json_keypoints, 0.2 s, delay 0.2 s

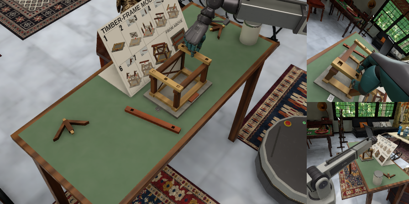R 751 332 170, 1 2 -100, 28 96 2, 3, tips 15 31 121, 16 64 122, 7 33 70, -8 29 64, -17 31 57. Base. Camera 446 1407 1188, 27 -57 -78, -90 -43 0
{"arm": {"points": [750.1, 329.4, 290.1, 748.0, 320.8, 169.8, 754.3, 342.7, 170.3], "thumb": [15.0, 30.6, 121.3], "index": [15.6, 64.3, 122.2], "middle": [6.7, 32.6, 70.2], "ring": [-8.0, 29.0, 64.1], "little": [-17.3, 31.3, 56.5]}, "base": [0.0, 0.0, 0.000]}

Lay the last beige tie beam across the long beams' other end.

{"arm": {"points": [750.5, 330.4, 278.7, 749.1, 322.1, 158.5, 754.6, 341.3, 158.8], "thumb": [21.2, 71.7, 97.4], "index": [24.6, 21.3, 99.2], "middle": [6.7, 32.5, 70.1], "ring": [-8.0, 29.0, 63.1], "little": [-16.1, 31.3, 58.1]}}
